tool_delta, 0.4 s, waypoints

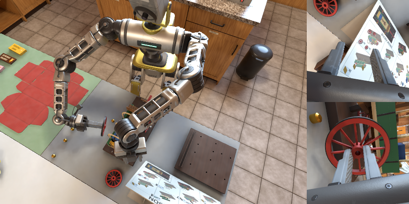R -271 887 328, 97 21 -9, 21 -98 -2, 19. L -64 717 122, 4 97 -26, 99 0 17, 46. Base. Camera 953, 2 88 48, 100 -2 0

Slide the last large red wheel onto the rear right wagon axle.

R465507514478460505491 L501499500 B500500500
